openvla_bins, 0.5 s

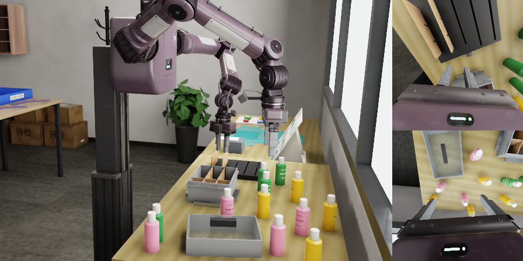R 219 49 1270, -2 97 23, 5 -23 97, 110. L 113 79 1847, -2 97 22, 76 16 -63, 30. Base. Camera 624, 2 -97 -23

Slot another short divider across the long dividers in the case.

128 128 128 128 128 128 255 142 121 196 130 58 111 69 128 128 128
